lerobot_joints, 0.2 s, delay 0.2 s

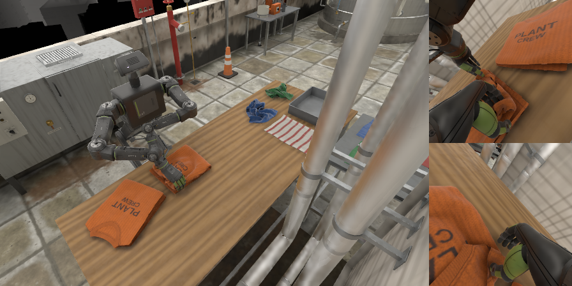R joints 87 41 -92 85 67 -54 35, 613 -183 48, 0 -1 -100, 96 29 0, 46, tips 15 16 124, 21 77 125, 4 76 125, -13 77 122, -28 79 109. L joints 84 -7 -92 95 47 -86 86, 405 -179 49, 0 0 -100, -95 30 0, 45, tips 15 -17 124, 21 -77 126, 4 -77 125, -13 -77 122, -27 -79 109. Torso joints 326. Base. Camera 1362 -583 1113, -53 50 -68, 71 71 -4
{"right_j1.pos": 86.6, "right_j2.pos": 41.2, "right_j3.pos": -91.9, "right_j4.pos": 85.3, "right_j5.pos": 67.2, "right_j6.pos": -53.9, "right_j7.pos": 34.7, "right_grip.pos": 48, "right_thumb_x.pos": 14.9, "right_thumb_y.pos": 16.1, "right_thumb_z.pos": 123.9, "right_index_x.pos": 21.2, "right_index_y.pos": 77.3, "right_index_z.pos": 125.3, "right_middle_x.pos": 3.8, "right_middle_y.pos": 76.5, "right_middle_z.pos": 124.8, "right_ring_x.pos": -12.5, "right_ring_y.pos": 77.0, "right_ring_z.pos": 122.0, "right_little_x.pos": -27.7, "right_little_y.pos": 79.2, "right_little_z.pos": 108.9, "left_j1.pos": 83.7, "left_j2.pos": -7.3, "left_j3.pos": -91.6, "left_j4.pos": 94.7, "left_j5.pos": 46.8, "left_j6.pos": -86.4, "left_j7.pos": 86.0, "left_grip.pos": 47, "left_thumb_x.pos": 14.8, "left_thumb_y.pos": -16.8, "left_thumb_z.pos": 124.2, "left_index_x.pos": 20.7, "left_index_y.pos": -77.1, "left_index_z.pos": 125.6, "left_middle_x.pos": 3.7, "left_middle_y.pos": -76.6, "left_middle_z.pos": 124.9, "left_ring_x.pos": -12.7, "left_ring_y.pos": -76.9, "left_ring_z.pos": 121.8, "left_little_x.pos": -27.4, "left_little_y.pos": -79.1, "left_little_z.pos": 109.0, "t1.pos": 325.8, "forward.pos": 0.0, "left.pos": 0.0, "turn_left.pos": 0.0}

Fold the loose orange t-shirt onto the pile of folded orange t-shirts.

{"right_j1.pos": 89.6, "right_j2.pos": 41.4, "right_j3.pos": -89.9, "right_j4.pos": 85.5, "right_j5.pos": 70.2, "right_j6.pos": -57.8, "right_j7.pos": 32.8, "right_grip.pos": 48, "right_thumb_x.pos": 14.5, "right_thumb_y.pos": 15.4, "right_thumb_z.pos": 123.7, "right_index_x.pos": 21.2, "right_index_y.pos": 78.1, "right_index_z.pos": 124.9, "right_middle_x.pos": 3.8, "right_middle_y.pos": 76.6, "right_middle_z.pos": 124.8, "right_ring_x.pos": -12.6, "right_ring_y.pos": 77.2, "right_ring_z.pos": 122.0, "right_little_x.pos": -27.0, "right_little_y.pos": 79.0, "right_little_z.pos": 109.1, "left_j1.pos": 86.6, "left_j2.pos": -7.6, "left_j3.pos": -87.7, "left_j4.pos": 95.3, "left_j5.pos": 50.0, "left_j6.pos": -89.5, "left_j7.pos": 84.5, "left_grip.pos": 47, "left_thumb_x.pos": 14.5, "left_thumb_y.pos": -16.1, "left_thumb_z.pos": 124.3, "left_index_x.pos": 20.7, "left_index_y.pos": -77.1, "left_index_z.pos": 125.7, "left_middle_x.pos": 3.7, "left_middle_y.pos": -76.9, "left_middle_z.pos": 124.9, "left_ring_x.pos": -12.6, "left_ring_y.pos": -77.1, "left_ring_z.pos": 121.7, "left_little_x.pos": -27.4, "left_little_y.pos": -79.3, "left_little_z.pos": 108.9, "t1.pos": 325.8, "forward.pos": 0.0, "left.pos": 0.1, "turn_left.pos": 0.0}
